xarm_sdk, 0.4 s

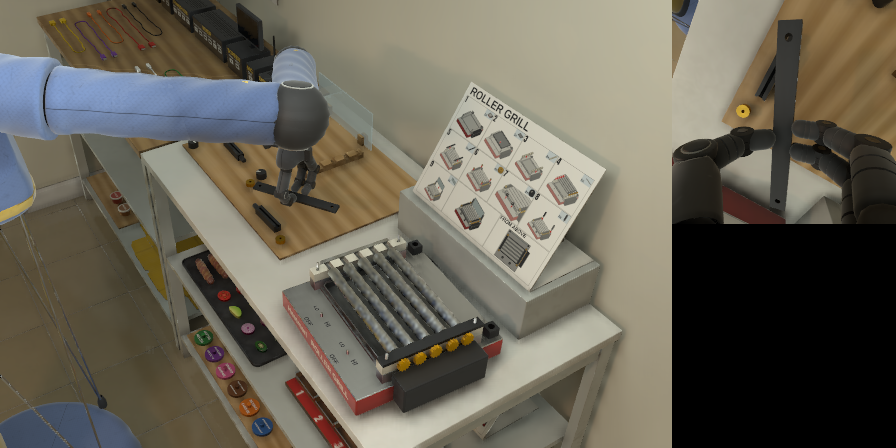R 746 -255 980, 0 -4 -100, 92 39 -1, 17, tips 0 -22 159, 15 18 160, -15 18 160. Base. Camera -151 -1535 2160, 48 61 -63, 78 -62 0
arm.set_servo_cartesian([745.6, -254.7, 980.5, -179.3, 2.1, 113.2])
arm.set_gripper_position(95)
arm.move_thumb(0.0, -21.6, 158.9)
arm.move_index(15.2, 18.0, 159.6)
arm.move_middle(-15.2, 17.9, 159.5)
base.move(0.0, 0.0, 0.0)

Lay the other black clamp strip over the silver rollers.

arm.set_servo_cartesian([704.9, -344.1, 1007.3, -174.8, 3.6, 135.4])
arm.set_gripper_position(13)
arm.move_thumb(0.0, -15.5, 155.2)
arm.move_index(15.2, 13.6, 157.5)
arm.move_middle(-15.2, 13.3, 157.5)
